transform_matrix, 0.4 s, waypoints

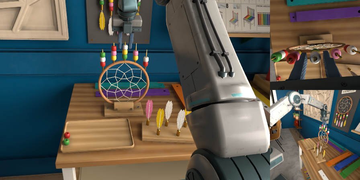R 718 -233 321, 23 -11 -97, -45 -90 0, 31. Base. Camera -22 242 590, 71 -52 -48, -56 -82 5
matrix: 0.865 -0.445 0.231 0.718 -0.431 -0.895 -0.113 -0.233 0.257 -0.001 -0.966 0.321; gripper: 0.031
base: 0.000 0.000 0.000

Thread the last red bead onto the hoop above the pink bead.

matrix: 0.865 -0.445 0.230 0.702 -0.431 -0.895 -0.113 -0.222 0.257 -0.001 -0.967 0.322
